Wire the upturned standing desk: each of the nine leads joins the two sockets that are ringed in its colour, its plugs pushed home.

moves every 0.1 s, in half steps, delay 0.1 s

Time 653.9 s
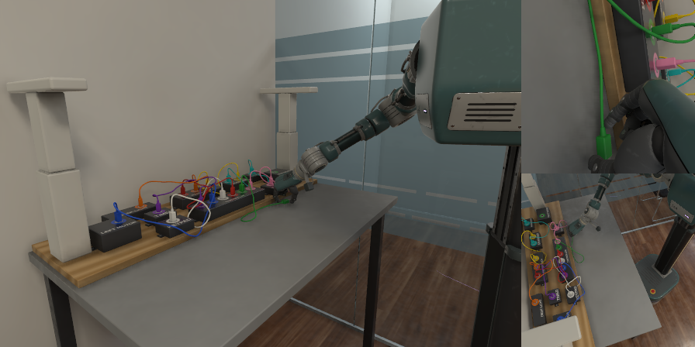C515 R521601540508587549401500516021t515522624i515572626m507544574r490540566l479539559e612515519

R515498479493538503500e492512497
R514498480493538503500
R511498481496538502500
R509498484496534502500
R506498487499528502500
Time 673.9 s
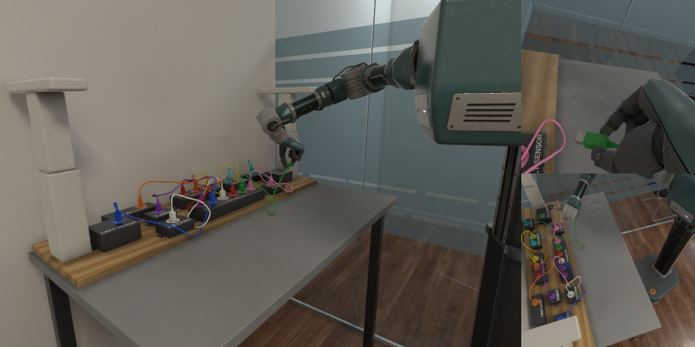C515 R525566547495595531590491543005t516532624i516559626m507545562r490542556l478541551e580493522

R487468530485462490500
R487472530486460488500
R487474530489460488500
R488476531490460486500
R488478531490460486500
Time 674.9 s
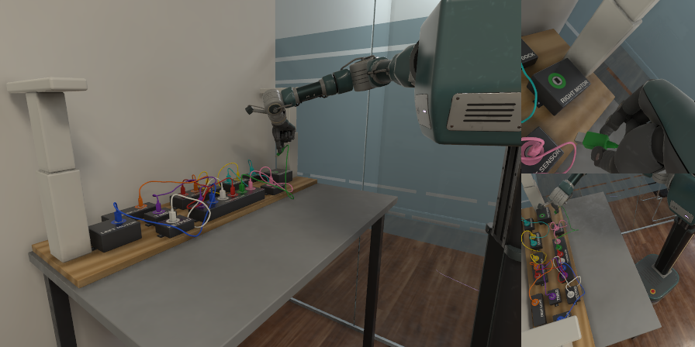C515 R518555564506600508533491594005t516532624i516559626m507545562r490542556l478541551e586487524

R492492533498460482500
R492494533500462483500
R492496533500462483500
R493498534501460481500
R492500536504460481500t502511497r500501500
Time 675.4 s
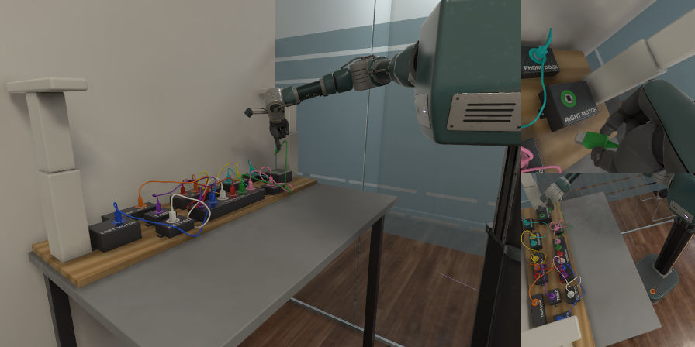C515 R516554574519598510497490599005t516532624i516559626m507545562r490542556l478541551e587487524

R492504536504462481500t502513496i502488496
R492506536504462481500t501511497i502490497
R494508537505462479500t501512496i502488496
R494510537508464479500t501514495i502486495
R494512537508464479500t501516495i502484494
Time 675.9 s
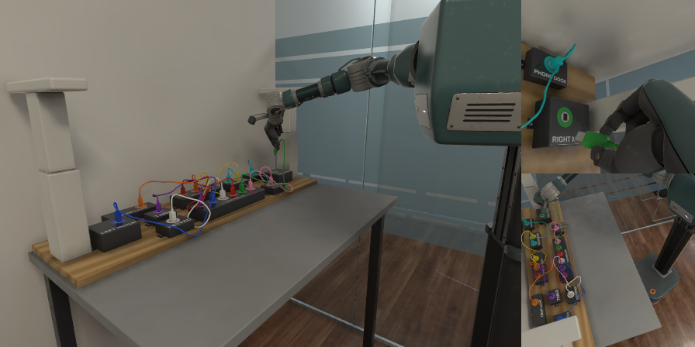C515 R514556585531592522461491592005t517532624i516559626m507545562r490543556l478541551e585487523

R494514537509464477500t501518494i503482493
R493516539510464478500t501520493i503480492
R493520539510464478500
R494520537510466478500
R493524534512468479500
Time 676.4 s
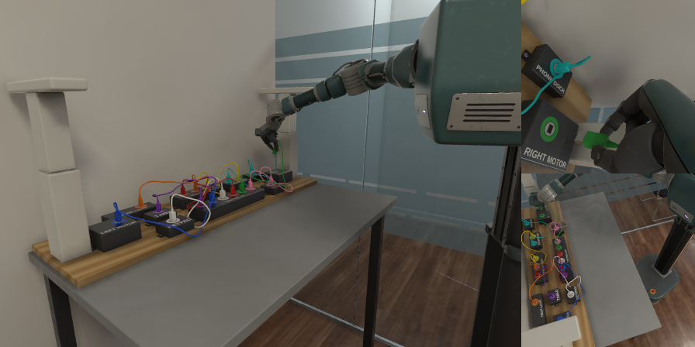C515 R512560596539584538435495576004t516533624i515559626m507545562r490543556l478541551e579490522

R495534525510476482500
R499548516506484487500
R500550507503490495500t501516495i503483494
R502542501t500510497i502489496r500500499l500501500
R502522497t500509498i501491497
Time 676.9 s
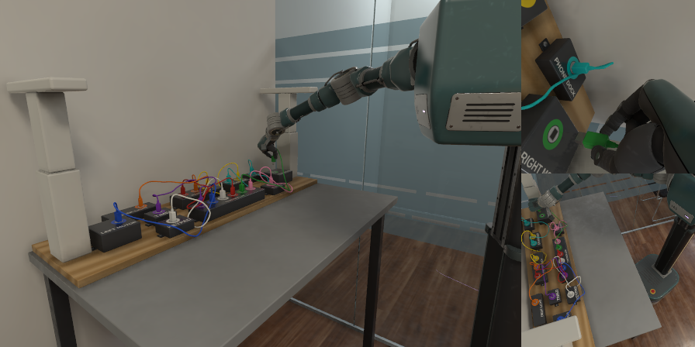C515 R511571603541575552421500562005t516532624i516559626m507545562r490543556l478541551e572496520

R503506495
hold
hold
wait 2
R502496494
R503496492
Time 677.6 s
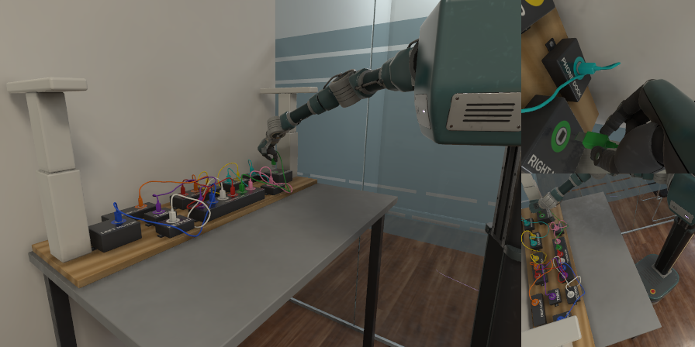C515 R511573603540576552421500562005t516532625i516559626m507545562r490543556l478542551e571498519

hold
R505496496
hold
hold
hold
R499512487508500496500
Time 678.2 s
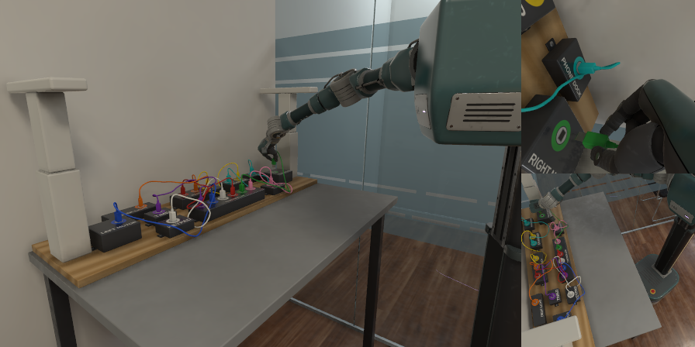C515 R511573603540576552421500562005t516532625i516559626m507545562r490543556l478542551e572498520

R498524482516500491500
R497526483t500511497i502490497
R500516493505498496500t500510497i501491497
R506508499501494498500
R506504499500492500500
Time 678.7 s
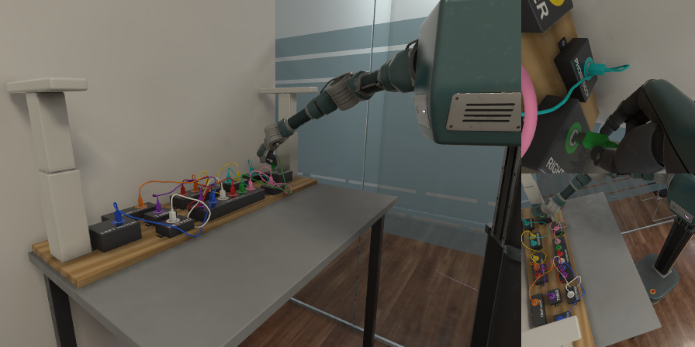C515 R510578601543570557421499561005t516532624i516559626m507545562r490543556l478542551e569501518

R505502503500504500500t500509497
R502502504500514500500
R502502501500504500500
R506500499500490500500
R507500497502496501500
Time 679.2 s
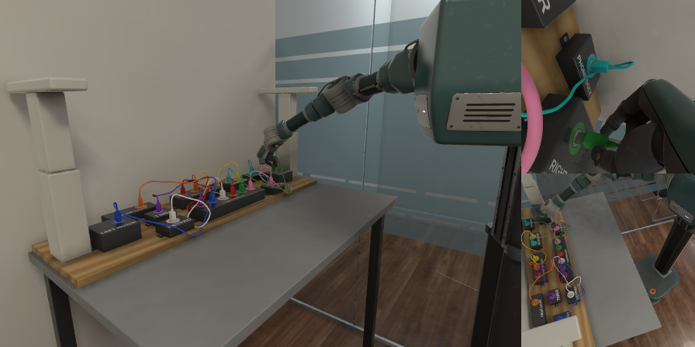C515 R511579603545570556422500563005t516532624i516559626m507545562r490543556l478542551e566503517

R502500497502510501500
R498502492500508500500
R503504492500498500500t501511497i502489496
R507502493500494500500t502510497i502490497
Rt502512496i502488496
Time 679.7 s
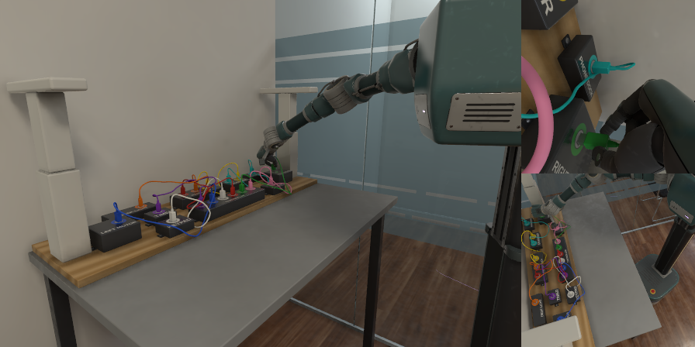C515 R511580602544570556422499563005t515532624i516559626m507545562r490543556l478542551e567503517

Rt502514496i502486495
R504500498t502515495i503483494
Rt503521492i504478491m500500501r500500501
R508508496t504532485i506468483l501499501
R511514495500498500500t505536482i508464480
